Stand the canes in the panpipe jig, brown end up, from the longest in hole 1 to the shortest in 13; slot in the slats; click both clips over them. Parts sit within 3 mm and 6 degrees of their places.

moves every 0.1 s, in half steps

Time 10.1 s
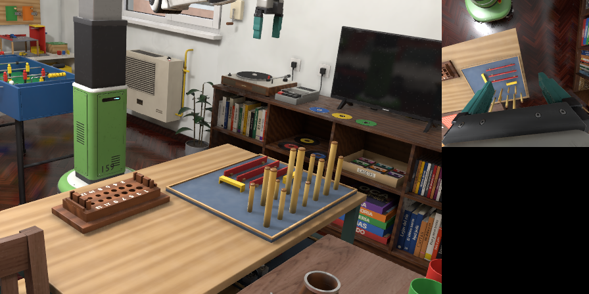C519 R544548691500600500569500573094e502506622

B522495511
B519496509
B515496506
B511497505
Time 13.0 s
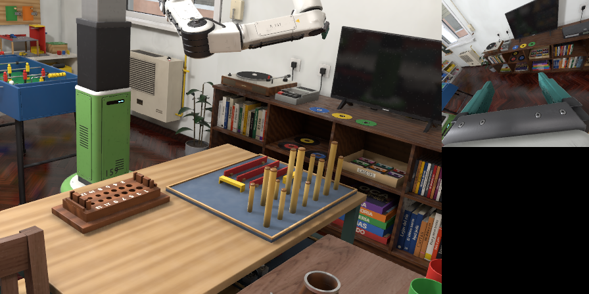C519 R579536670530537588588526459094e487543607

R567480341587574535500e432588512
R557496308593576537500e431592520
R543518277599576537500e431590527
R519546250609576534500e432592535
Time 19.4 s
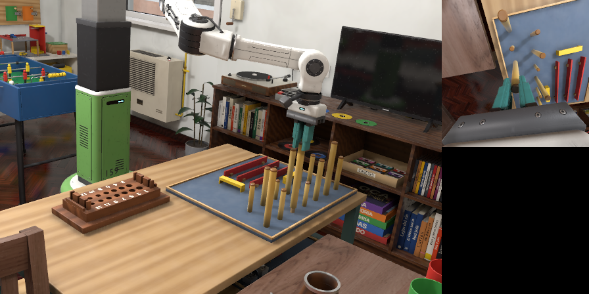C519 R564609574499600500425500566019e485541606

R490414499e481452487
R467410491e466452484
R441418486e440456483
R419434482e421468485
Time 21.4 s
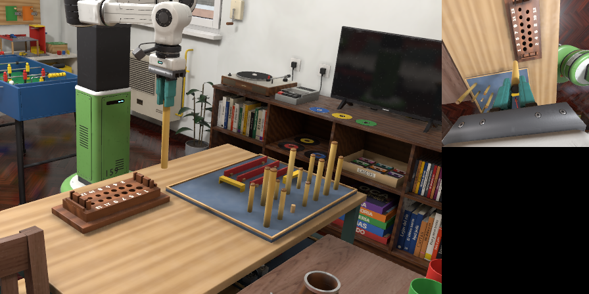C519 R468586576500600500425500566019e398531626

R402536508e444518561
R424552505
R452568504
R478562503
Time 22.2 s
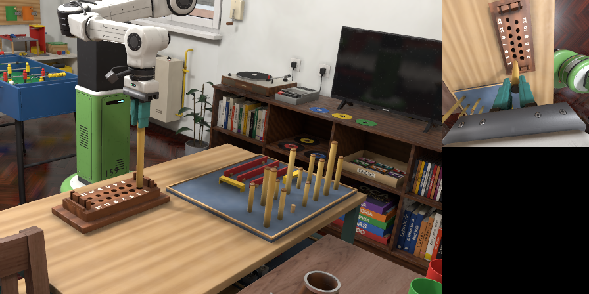C519 R451602577500600500425500566019e390541638

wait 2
R500502500
R497504501
R497508501
R499512502
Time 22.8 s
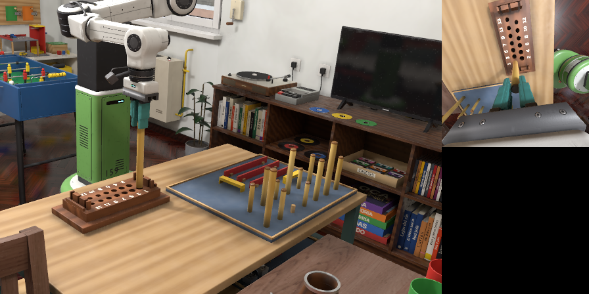C519 R450603577500600500425500566019e390541638

R502520501
R500524500
R500526500
R502526501
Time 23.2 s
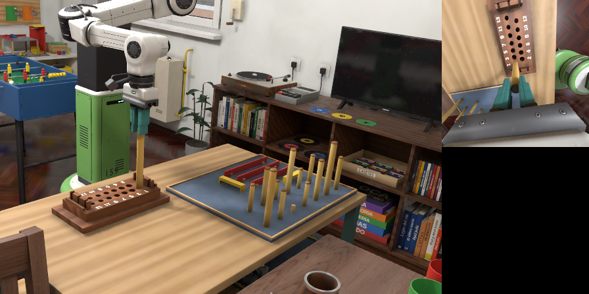C519 R451608577500600500425500566019e390544638

R502516501
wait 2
R500500500500500500510
R500500500500500500506
hold
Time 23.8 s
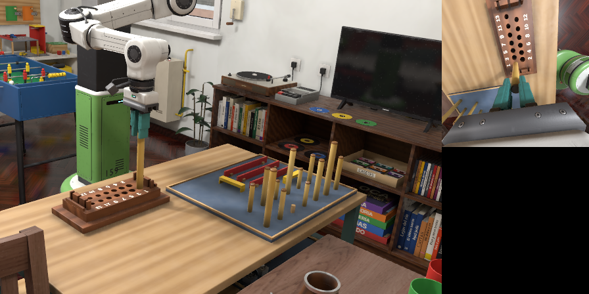C519 R451610577500600500425500566019e391545638

hold
hold
R500500500
R500488500
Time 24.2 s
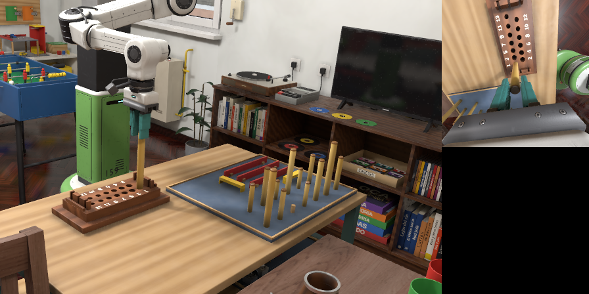C519 R451610577500600500425500566025e391545638

R500468500
R506446502500500500514e497464490
R519428507500502500500
R547428512500504500500
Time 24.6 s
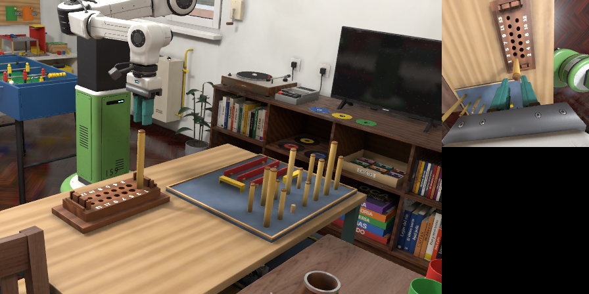C519 R454598578500600499425500567025e390539637

R576448520500506500500
R597466526502508501500
R604476529502508501500
R606480529500508500500e558492444
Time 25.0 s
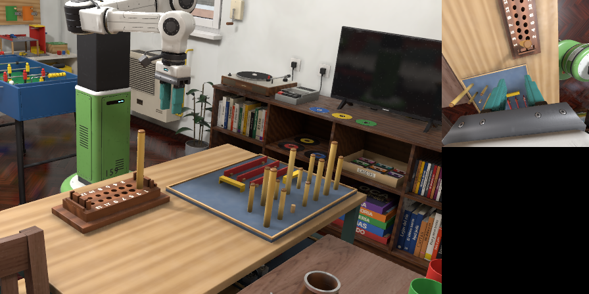C519 R474591583499600500429500570039e398537627

R606484529500508500500e562492445
R607486527501508498500e570496446
R607488527501508498500
R607492527500508500500
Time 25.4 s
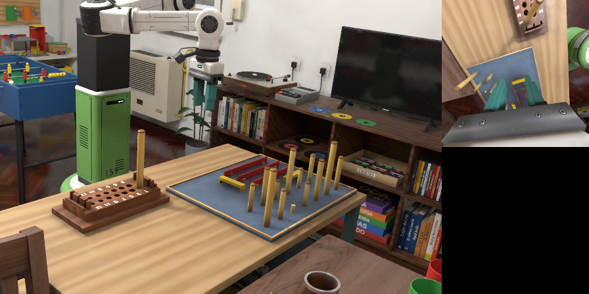C519 R496588589500600500434500575039e412536616

R607494527500508500500
R608496525501508498500
R608498525501508498500e594500463
R608500525500508500500e599496467
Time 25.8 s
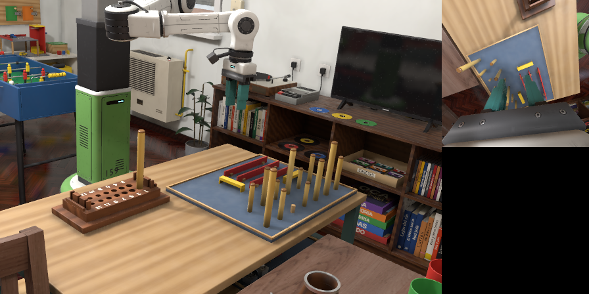C519 R519588594499600500438499579039e432536607

R608502525500508500500e599498473
R608504525499508497500e602504481
R608506525499508497500e602504487
R608506525500508500500e606504493
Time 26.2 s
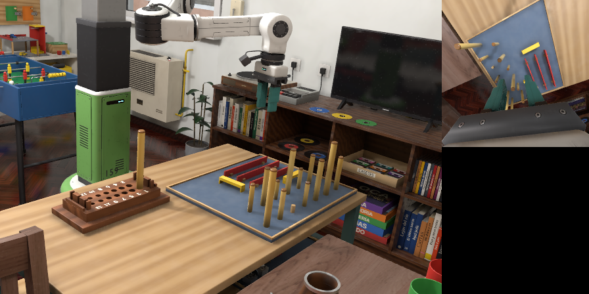C519 R539589599500600500442500582039e454536602

R608508525500508500500e604500499
R608508525498508499500
R608508524498508499500
R606512523501508498500
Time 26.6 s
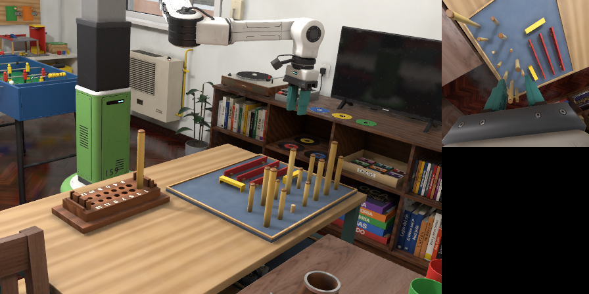C519 R562590604499600500447500585039e477536603

R606516525501508498500
R604524524499508497500e601502532
R604532524498508499500e600502540
R591544519498508499500
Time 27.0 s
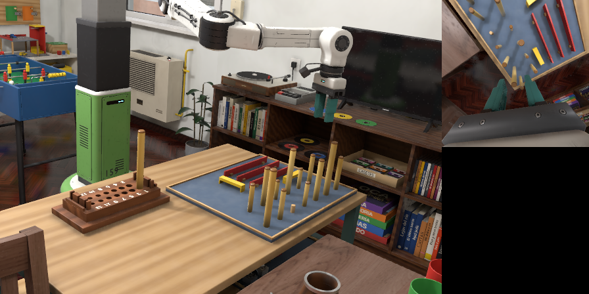C519 R585596609499600500453499588039e499537610

R575562516499508497500
R547566510499506497500
R522556504
R504534499
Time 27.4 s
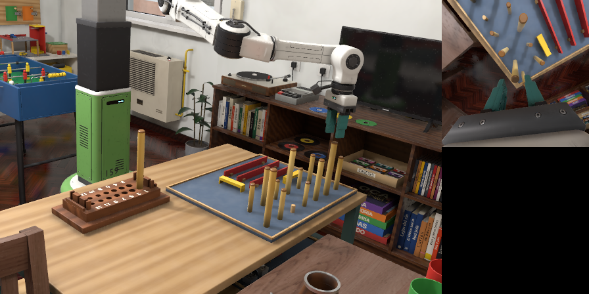C519 R596609612500600500456500590039e510543618

R501514498
hold
hold
hold
R498516499
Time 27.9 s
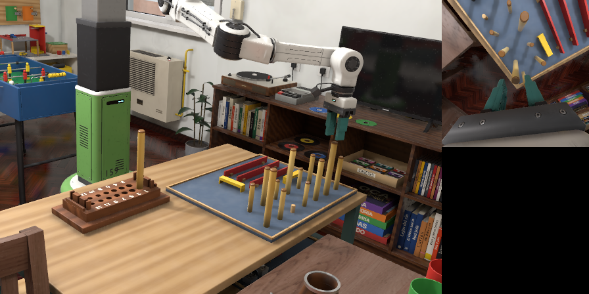C519 R596610612500600500456500590039e510544618

R496534499500500500461
R497540501e502514505
R498532499
R500518500
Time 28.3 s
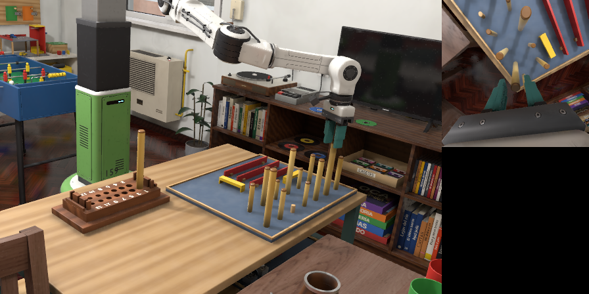C519 R596617612500600500456500590033e511547619

hold
hold
hold
R500478500
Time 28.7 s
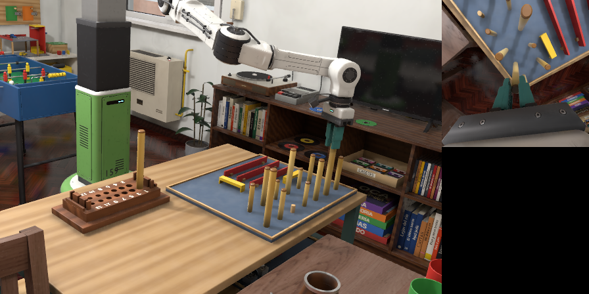C519 R596618612500600500456500590018e511548619

R500454500
R498426499
R496408501e491454482
R489396500e488444479
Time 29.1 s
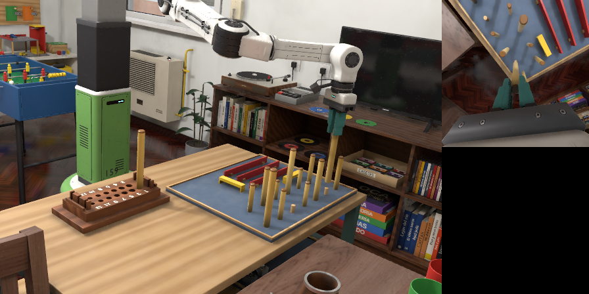C519 R595607612500600500456501590018e509541616

R479392499e481444476
R462396499e463452472
R446402498e452454468
R427418497
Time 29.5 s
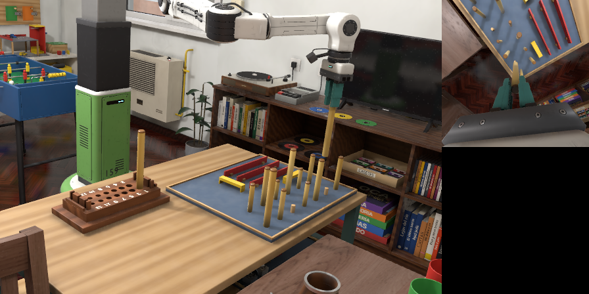C519 R588583611501600499456501590018e502530610

R411436498
R399452496
R393466496e403472470
R389478495e390460474
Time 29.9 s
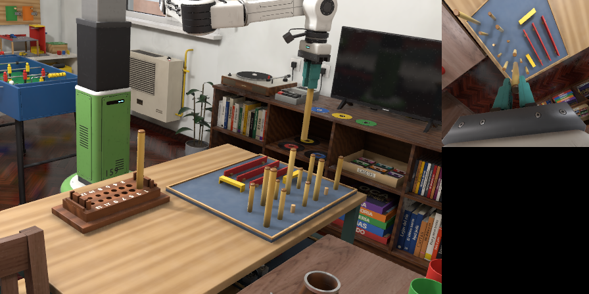C519 R571572611501600499456501590018e483526603

R388484494e388470480
R386490492e388490488
R387496490
R388498488
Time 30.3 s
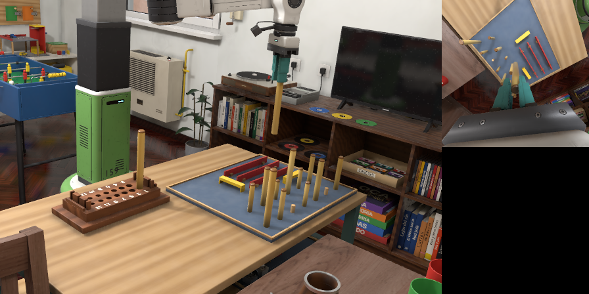C519 R544569609501600499456501590018e459522601

R388504488
R386508485
R386512485e384504527
R389514484e386474534
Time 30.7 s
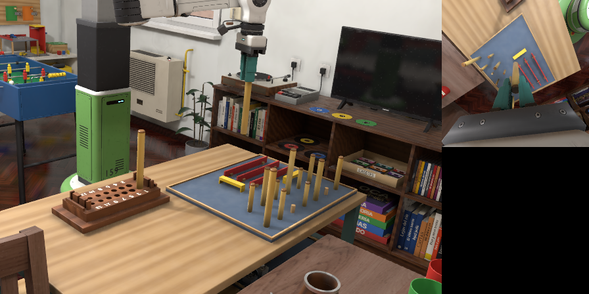C519 R524570606501600500456501590018e435525604

R389516484e388474541
R389520484
R392518483
R392520483
